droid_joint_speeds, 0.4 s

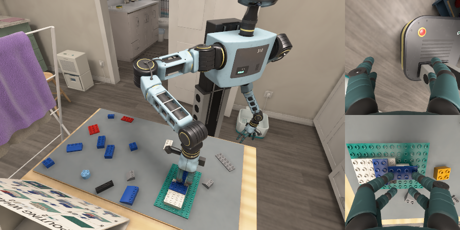R joints 99 90 -113 104 -93 77 60, 385 -465 886, -2 1 -100, -69 72 2, 35, tips 18 -25 131, 19 26 131, -19 20 130, -19 -20 130. L joints -35 -7 24 69 -154 42 -134, 59 268 469, 0 -17 -98, 0 -98 17, 112, tips 19 66 131, 19 -66 131, -19 -66 131, -19 66 131. Torso joints 700. Base. Camera 722 -704 1499, -70 35 -62, 43 90 3

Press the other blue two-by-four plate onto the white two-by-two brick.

[-0.04, -0.02, -0.02, -0.02, -0.01, -0.06, 0.00, 0.83, 0.000, 0.000, 0.000, 0.000, 0.000, 0.000, 0.000, 0.000, 0.000, 0.000, 0.000, 0.000, 0.00, 0.00, 0.00, 0.00, 0.00, 0.00, 0.00, 0.00, 0.000, 0.000, 0.000, 0.000, 0.000, 0.000, 0.000, 0.000, 0.000, 0.000, 0.000, 0.000, 0.000, 0.000, 0.000, 0.000]
